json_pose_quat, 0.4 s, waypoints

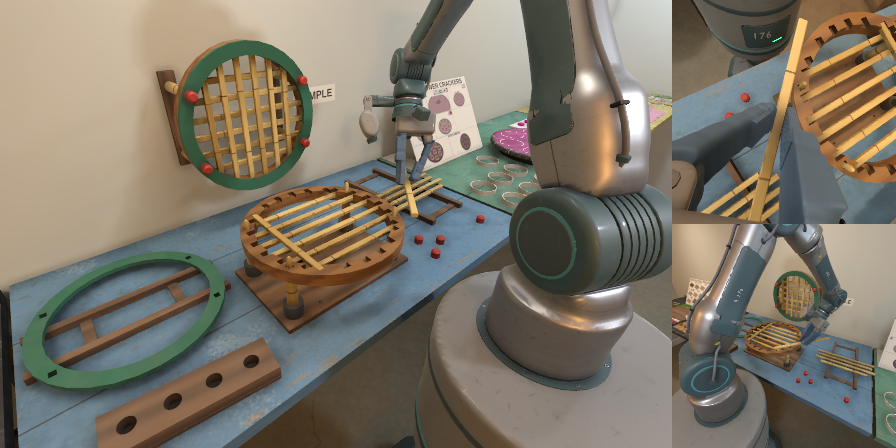R 427 -82 180, -39 30 -87, 59 81 1, 12. Base. Camera -92 427 516, 71 -45 -54, -53 -85 0
{"arm": {"position": [0.427, -0.082, 0.180], "rotation": [0.242, -0.300, -0.919, -0.085], "gripper": 0.012}, "base": [0.000, 0.000, 0.000]}

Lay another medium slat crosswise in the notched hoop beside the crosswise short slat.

{"arm": {"position": [0.411, 0.064, 0.189], "rotation": [0.261, -0.080, -0.962, -0.033], "gripper": 0.000}}
